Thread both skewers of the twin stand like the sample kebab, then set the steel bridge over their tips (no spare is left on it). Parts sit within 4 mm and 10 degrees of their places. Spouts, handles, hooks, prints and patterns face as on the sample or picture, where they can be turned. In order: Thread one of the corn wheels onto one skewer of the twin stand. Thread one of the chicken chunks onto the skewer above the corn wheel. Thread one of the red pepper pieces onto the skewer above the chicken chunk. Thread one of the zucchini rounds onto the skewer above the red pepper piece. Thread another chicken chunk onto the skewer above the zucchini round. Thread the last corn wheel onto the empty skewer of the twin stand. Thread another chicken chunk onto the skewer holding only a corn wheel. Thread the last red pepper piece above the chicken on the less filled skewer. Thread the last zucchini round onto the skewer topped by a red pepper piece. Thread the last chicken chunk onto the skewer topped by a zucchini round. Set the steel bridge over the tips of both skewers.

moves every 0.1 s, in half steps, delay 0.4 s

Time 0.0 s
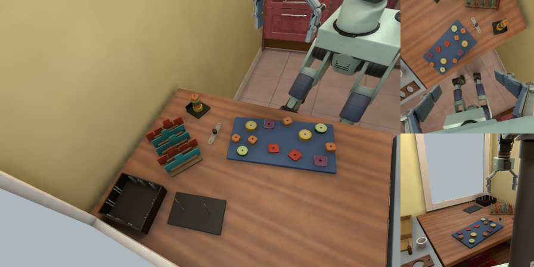C552 R538589393499600500427500568138e608506444

hold
B501499500
B504495500
B508489500
B513483500
B516479500
B520475500
B523471500
B525468500
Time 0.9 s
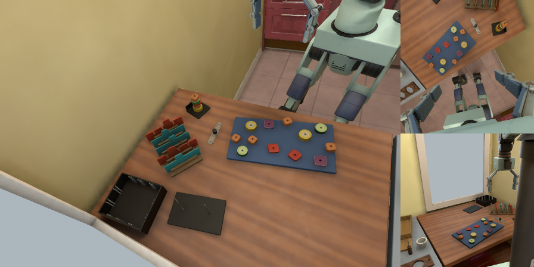C552 R535589393499600500427499568138e605506445

B526466500
B527464501
B527464501
B527465500
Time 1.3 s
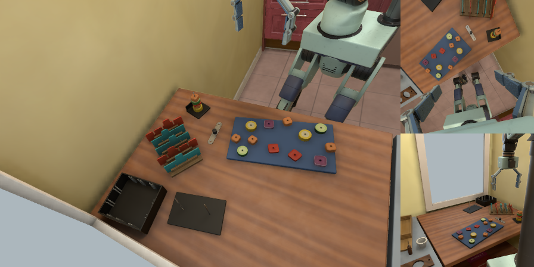C552 R521589394499600500427499568138e592506446

B527465500
B526467500
B524469500
B522472500
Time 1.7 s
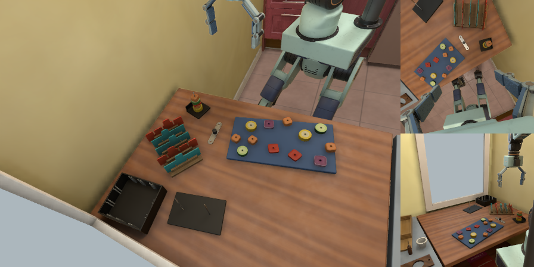C552 R502589396499600500426500568138e573506448

B518477500
B514481500
B510487500
B506492500
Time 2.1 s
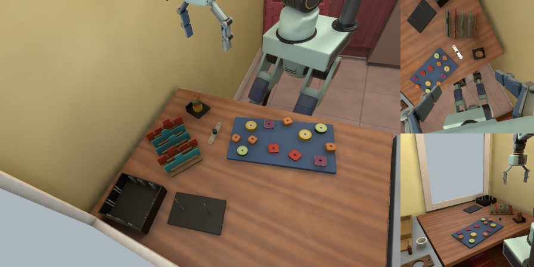C552 R484589398499600500426500568138e554506449

hold
hold
hold
hold
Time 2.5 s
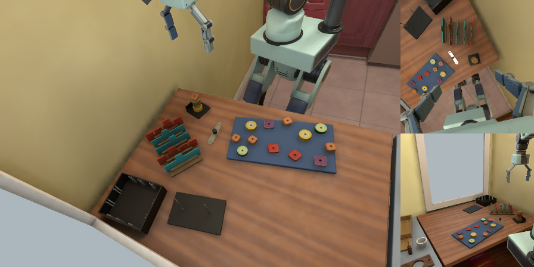C552 R473589399500600500426500568138e543506450

hold
R508506495
R516514489
R529526481497496501500
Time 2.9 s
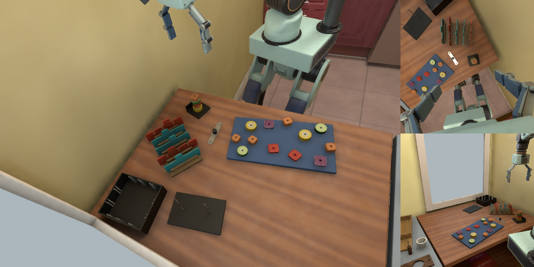C552 R472589399499600500426500568138e542506450

R542540472495494504500
R558554461491490506500
R565560454488486507500
R569564452487484509500
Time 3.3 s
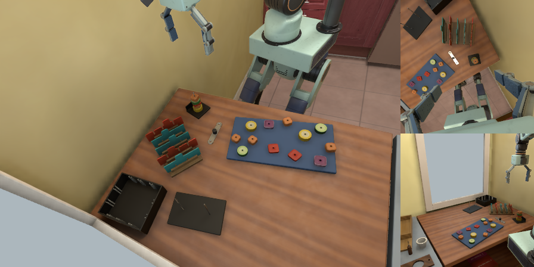C552 R474590398499600500426500568138e543506450

R569564452487484509500
R572564451486484507500
R572566451486484507500
R571566453486484507500
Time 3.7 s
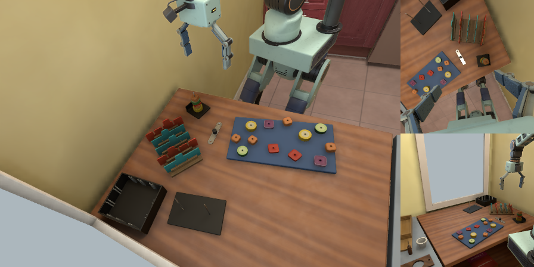C552 R485601390496600494422500562138e548505452

R570564455486484507500
R563558457487486506500
R555552462490488505500
R544542469493492503500
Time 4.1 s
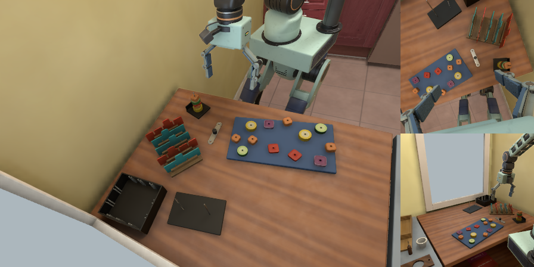C552 R501616379491598484415500552138e552505453

R537532476496496502500
R525522483497498501500
R514514490
R505506496
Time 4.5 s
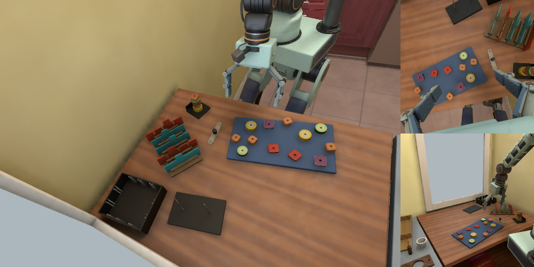C552 R515629370488596474410500543138e550505449

hold
hold
hold
hold
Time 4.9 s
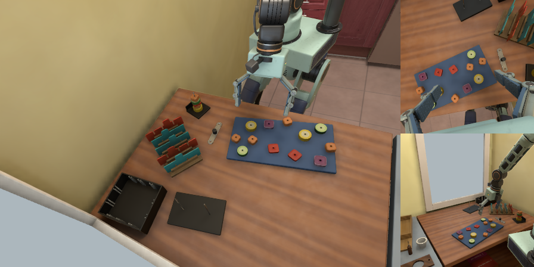C552 R521634366487595472409500541138e547506445

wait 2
R508502498500500500460
R519504496500500500460
R536508492500502500460
R551512488500502500460
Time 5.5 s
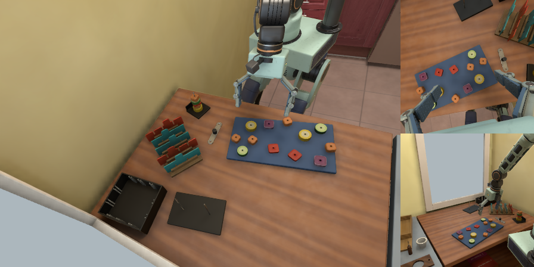C552 R521634366488595472409500541138e547506445

R570516483500502500460
R582520479500504500460
R587526480500504500464
R584532480500504500500
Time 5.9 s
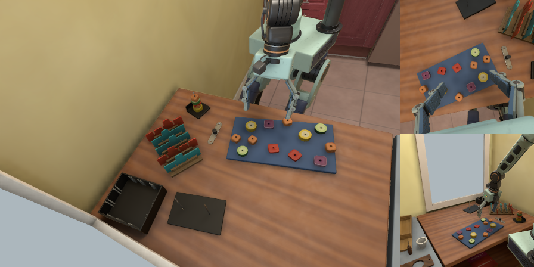C552 R527636364487595472409500542111e547506444

R573538483500504500500
R556542486
R536542492499502497500
R519536496
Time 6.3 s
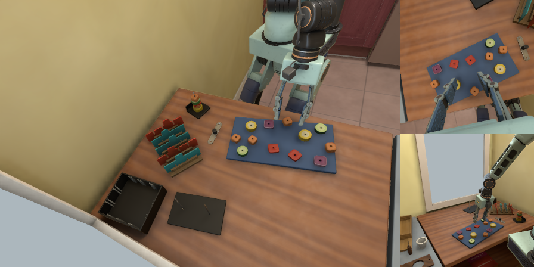C552 R544641360486595472410499544053e549507438

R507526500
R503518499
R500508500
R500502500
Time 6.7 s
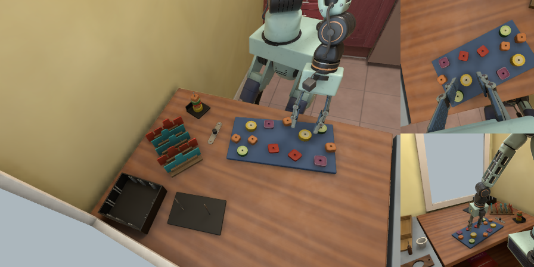C552 R555649357486595473411500545053e552511426

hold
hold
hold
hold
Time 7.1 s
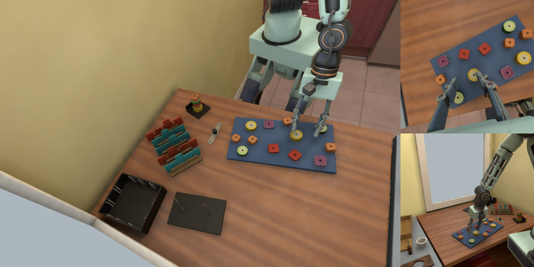C552 R556653357486595473411500545053e553512422

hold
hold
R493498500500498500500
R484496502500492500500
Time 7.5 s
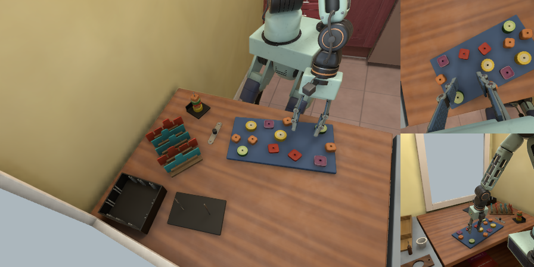C552 R556653357486595472411500545053e553512422

R474494507503482499500
R467496507504474498500
R461500508504470498500
R461506508503472499500
R464510508503482499500
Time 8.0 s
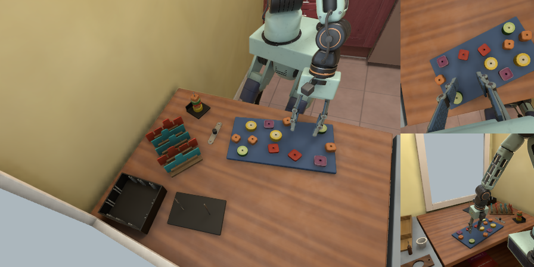C552 R554652358487595472410500543053e552512423

R467512507
R475510505
R486508503
R493504500
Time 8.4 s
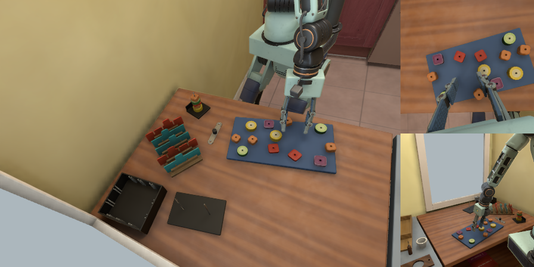C552 R546652359493596473403500524053e543511426

hold
hold
hold
hold
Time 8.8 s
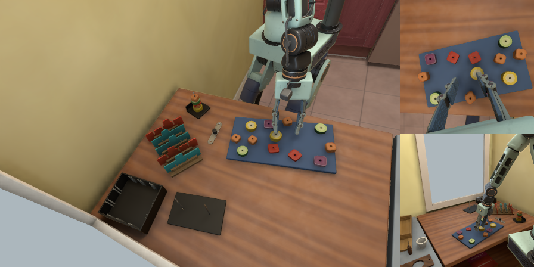C552 R541655360494596473402500521053e539512425

R494494501
R486490503
R476494504
R469500504
R475506503
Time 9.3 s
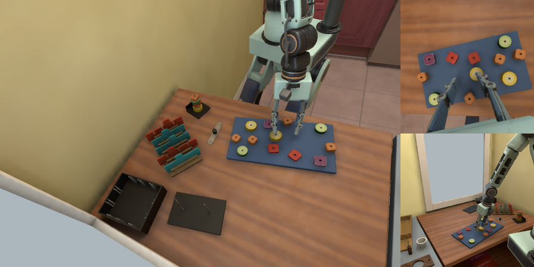C552 R541655360494596473402500521053e539512425

R486508503
R494506501
hold
hold
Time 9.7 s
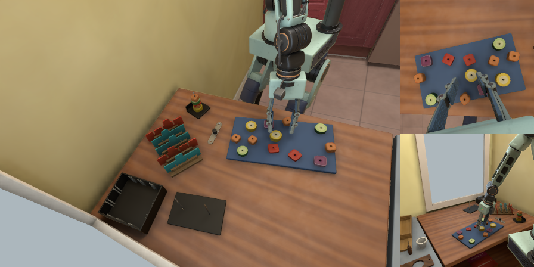C552 R536654361494596473402500521053e537512427

hold
hold
R498494499
R496490495
R494494491
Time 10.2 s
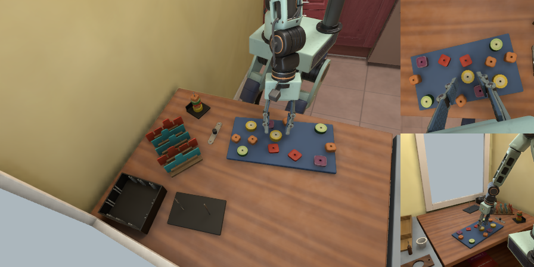C552 R534655361494596473402500521053e536513426

R493502488
R495506492
R498508496
R499504497
hold
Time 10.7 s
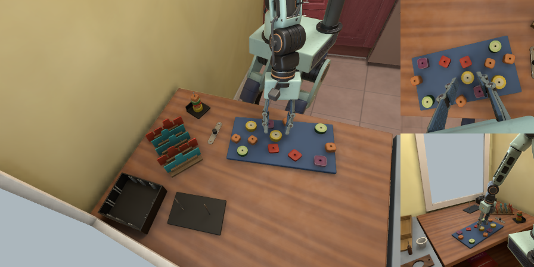C552 R533653360494596473402500521053e535512427

hold
hold
hold
R500508500
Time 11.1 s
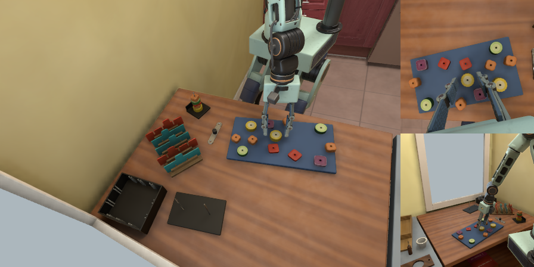C552 R533655359494596473402500521053e534513425

R500516500
R502522501
R501522503
R499516502
R500510500
R500506500
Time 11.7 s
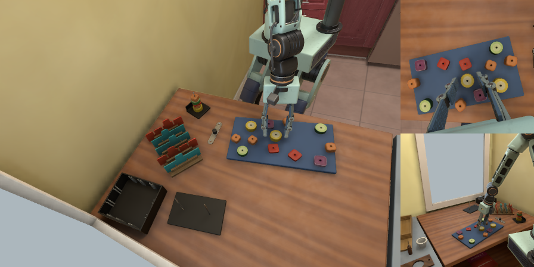C552 R532656359494596473402500521053e534514423

R500502500
hold
R500498500500500500483
hold
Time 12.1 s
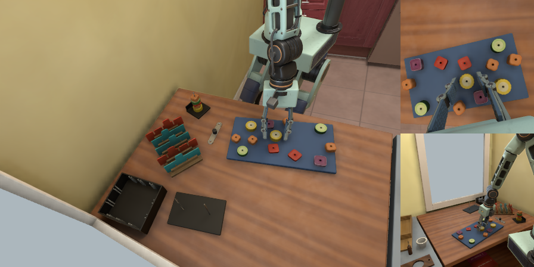C552 R533660359494596473402500521053e536515420

R500500500
hold
R500500500500500500495
hold
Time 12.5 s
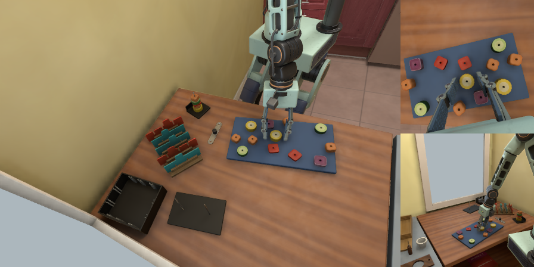C552 R533660359494596473402500521051e536515419

hold
R500490500
R500478500
R500456500
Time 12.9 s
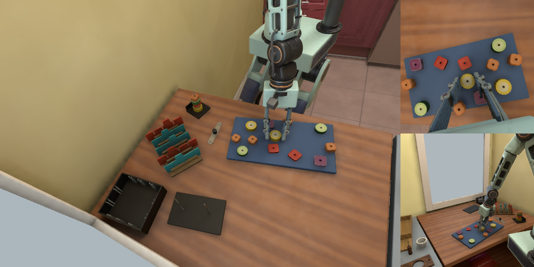C552 R533660359494596473402500521039e536515419

R496438495
R484420487e483480570
R472412477e488482566
R455414466
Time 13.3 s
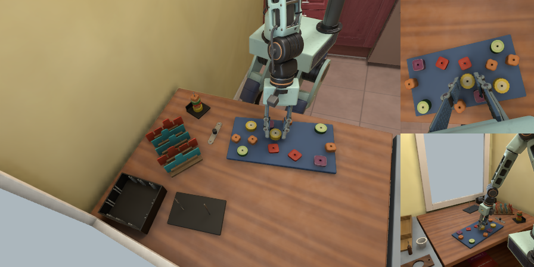C552 R533657359494596473402500521039e535514422

R441426455
R429446445
R420460439
R417474437
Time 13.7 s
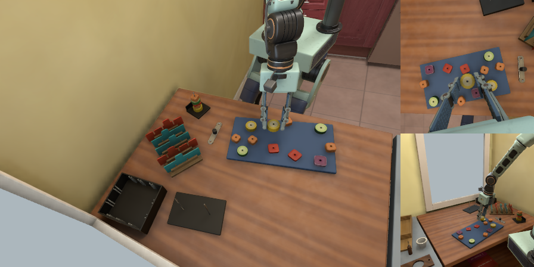C552 R528639356494596473402499521039e533510436

R414480435497502501500
R414488435
R415492436
R414498435e442548458
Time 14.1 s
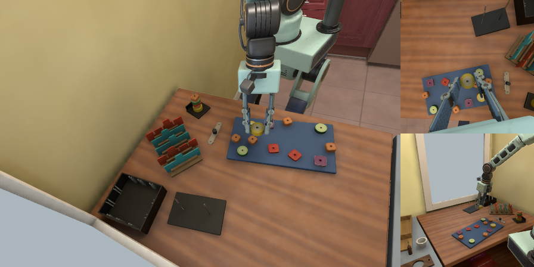C552 R512627344495596474402500521039e526512437

R412500436e444554457
R414500438e453556455
R414500435e459562450
R413502432499502502500e462568445
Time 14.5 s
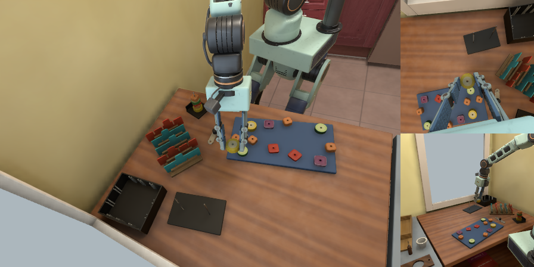C552 R493625330495596474402501522039e513520429

R416502434
R424498441
R431498448
R444498457
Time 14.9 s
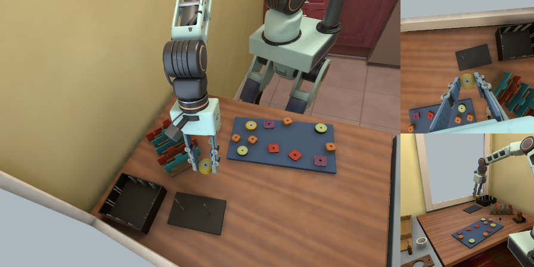C552 R474625316495596474402501522039e502533418

R458500466
R470498476
R483498486
R492498495
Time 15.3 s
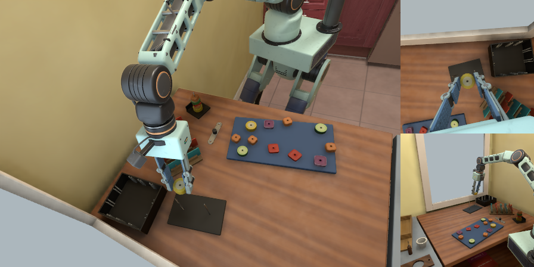C552 R458625304495596474403501523039e497550405

R497500498499500502500
hold
R500500500
hold
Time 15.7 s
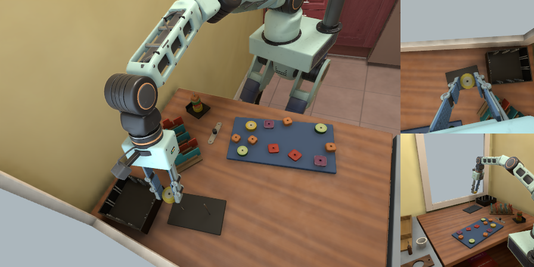C552 R453625300494596473403501523039e497560397

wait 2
R501508503
R500518507
R498532511
R497542512
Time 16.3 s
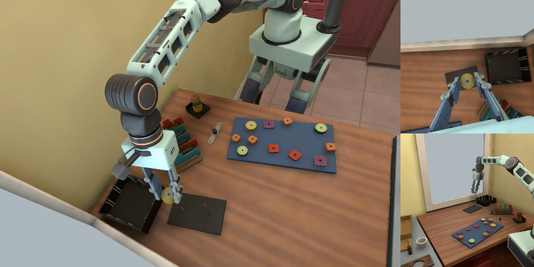C552 R453625300494596473403500523039e497560397

R499540509
R501532503
R500522500
R500518500
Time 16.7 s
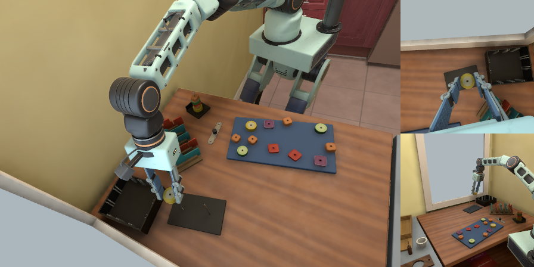C552 R453629301493596473403500523039e496559399

R501520503
R501528503
R501546503
R502566501
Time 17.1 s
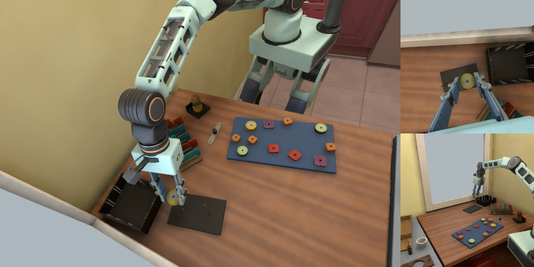C552 R452636302494596473403500523039e494560400

R502578501
R502580501
R502580501e487538494
R502578501
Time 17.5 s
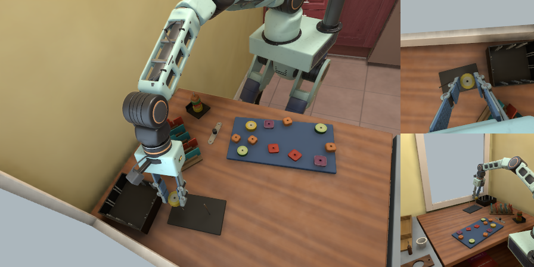C552 R452640302493596472403500523039e494561400

R502572501
R502560501
R502546501
R503536502
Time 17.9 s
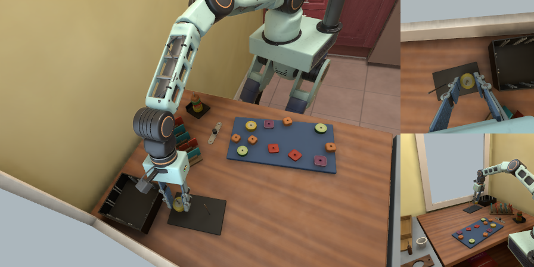C552 R452652302493596472403500523039e492566399

R502528501
hold
hold
R502532501
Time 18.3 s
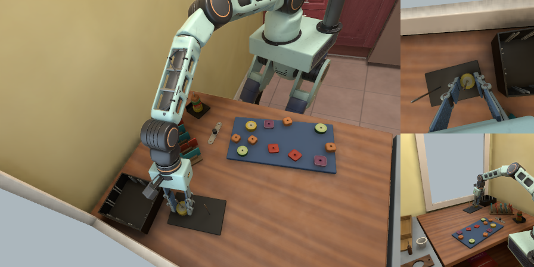C552 R452661302493596472403500523039e491570399

R502536501
hold
hold
R502518501
R502502501503500499510
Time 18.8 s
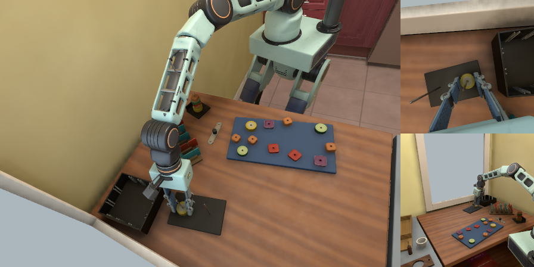C552 R452661302493596472403500523039e491570398

R502500501
hold
R500498500
hold
hold
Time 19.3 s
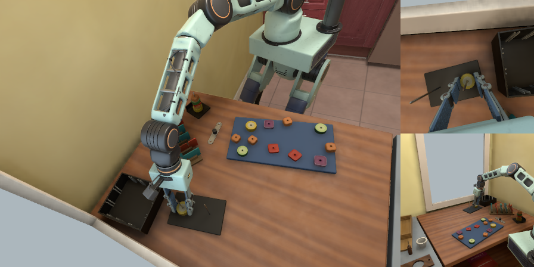C552 R452661302493596473403500523040e491570398

hold
R501490498
R500476500
R500456500
R498436499
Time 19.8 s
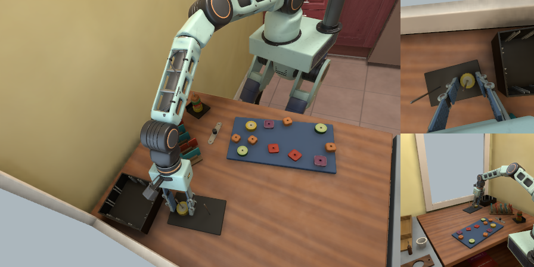C552 R452660302493596473403500523049e491570398

R500414500
R503406499
R512414503
R525434509500500500493
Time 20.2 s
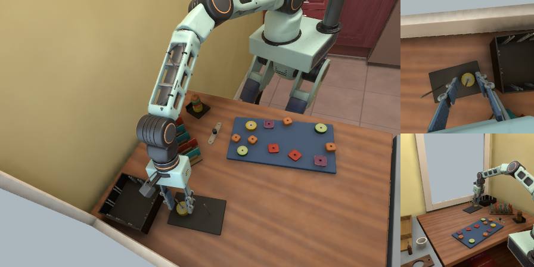C552 R452653302493596473403500523049e492567399

R547456516e508444531
R569478523501498498500
R586494529501496498500
R597500534
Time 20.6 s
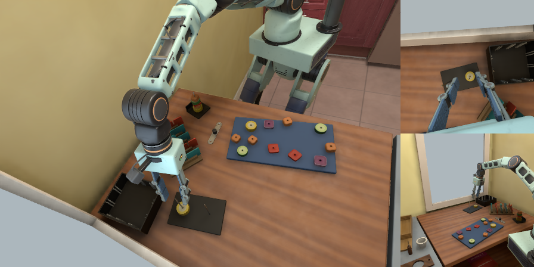C552 R454635303493596473403500523049e495559400

R602500537500496500500
R605500537501494498500
R603500536
R603502536501496498500
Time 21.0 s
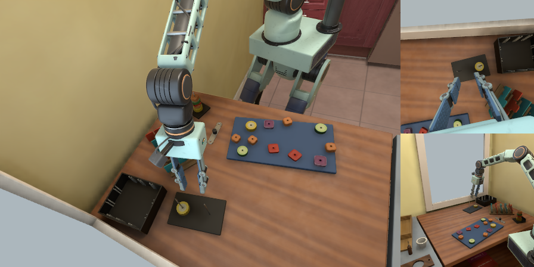C552 R470630308494596473402500522042e498545408

R605500537501494498500
R603500536501494498500e539464520
R603500536e540468519
R603500536501496498500
